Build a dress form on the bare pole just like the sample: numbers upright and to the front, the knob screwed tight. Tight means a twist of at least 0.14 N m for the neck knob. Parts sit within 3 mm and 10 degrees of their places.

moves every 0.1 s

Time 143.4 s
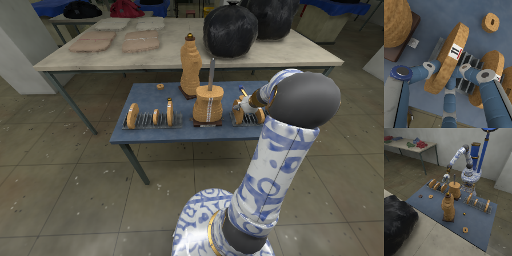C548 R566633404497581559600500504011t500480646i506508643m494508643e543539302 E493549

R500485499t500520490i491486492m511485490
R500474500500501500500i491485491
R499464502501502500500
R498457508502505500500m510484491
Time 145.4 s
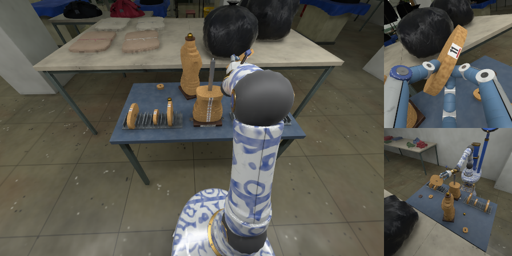C548 R556582430538505592558576472010t500479647i506507643m495507643e526539303 E493549

R474464460518508518500
R470465459517507517500
R466467460515507516500
R460471465514507516500
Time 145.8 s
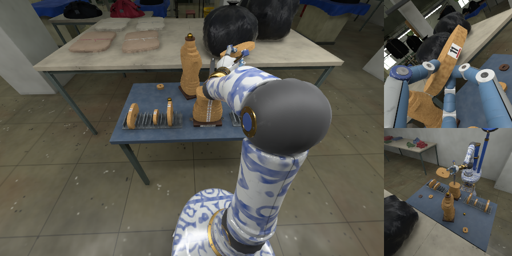C548 R542566412548494588534593488010t500479647i506507643m495507643e526533287 E493549

R453477470512507516500
R447484474510508516500
R445492477509508515500
R453503483506507512500
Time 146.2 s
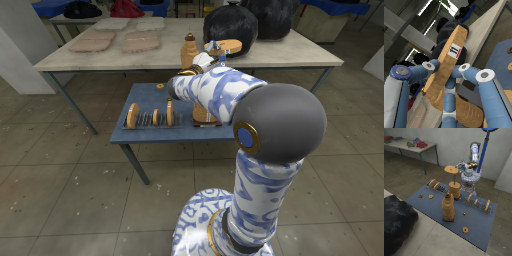C548 R520561400558493581511599500010t500479647i506507643m495507643e523533284 E493549

R464511488504505509500
R480513495502503505500
R492512499
hold
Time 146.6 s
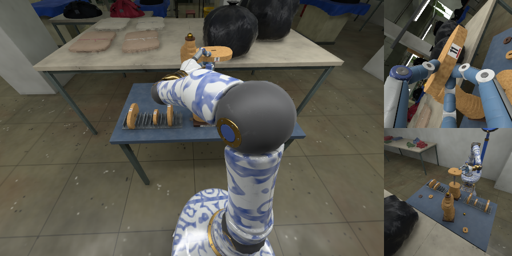C548 R513566398562495578505600503010t500479647i506507643m495507643e518534288 E493549

R499502500
hold
hold
R501501501501502500500
R501503501502503501500
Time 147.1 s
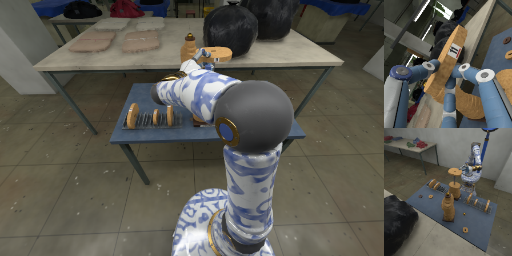C548 R513566398563494578505600503010t500479647i506507643m495507643e517535289 E493549

R500506501502503501500
R500508500502503501500
R500512500501502501500
R500515500t500516493i489491492m511490492
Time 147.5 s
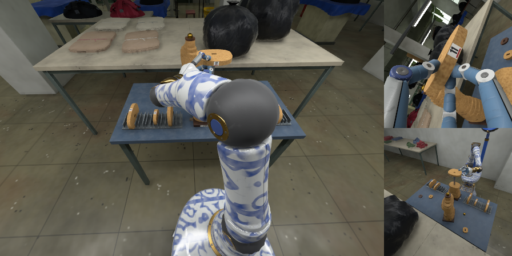C548 R513570398566494575504600505010t500479647i506507643m495507643e515536292 E493549

R500521500t500505498i496497498m504497498
R500528500t500499500i501500500m499500500
R500539501t500499500i501501500m499501500
R500546501t500499500i501501500m499501500
